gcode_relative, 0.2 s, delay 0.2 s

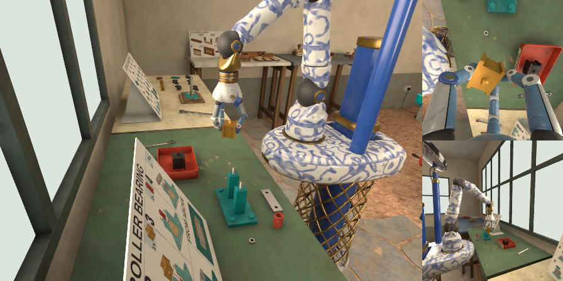R 398 68 164, 0 0 -100, 88 -47 0, 31, tips 0 -38 151, 12 11 142, -12 11 142. Base. Camera 624 802 508, -21 -86 -46, -97 22 2

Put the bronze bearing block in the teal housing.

G91 G1 X6.9 Y37.0 Z-1.4 A0.2 B0.0 C5.2 S16.0
